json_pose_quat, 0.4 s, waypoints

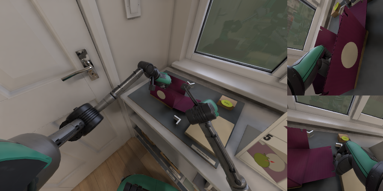R 524 -128 44, 41 13 -90, 57 -81 14, 0, tips 21 44 80, 17 49 125, 6 44 74, -10 40 66, -22 39 60. L 646 61 37, 28 9 -95, -35 94 -2, 0, tips 21 -44 80, 17 -47 124, 6 -44 75, -10 -40 66, -22 -39 60. Base. Camera 176 25 457, 65 24 -72, 28 -96 -6
{"right": {"position": [0.524, -0.128, 0.044], "rotation": [0.004, 0.926, 0.309, 0.219], "gripper": 0.000, "thumb": [0.021, 0.044, 0.080], "index": [0.017, 0.049, 0.125], "middle": [0.006, 0.044, 0.074], "ring": [-0.010, 0.040, 0.066], "little": [-0.022, 0.039, 0.060]}, "left": {"position": [0.646, 0.061, 0.037], "rotation": [0.149, -0.176, 0.973, 0.017], "gripper": 0.000, "thumb": [0.021, -0.044, 0.080], "index": [0.017, -0.047, 0.124], "middle": [0.006, -0.044, 0.075], "ring": [-0.010, -0.040, 0.066], "little": [-0.022, -0.039, 0.060]}, "base": [0.000, 0.000, 0.000]}

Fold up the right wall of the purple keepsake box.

{"right": {"position": [0.537, -0.104, 0.084], "rotation": [0.006, 0.924, 0.314, 0.220], "index": [0.017, 0.048, 0.125], "little": [-0.022, 0.039, 0.059]}, "left": {"position": [0.643, 0.062, 0.031], "rotation": [0.144, -0.175, 0.974, 0.020], "thumb": [0.022, -0.043, 0.080], "index": [0.017, -0.050, 0.125]}}
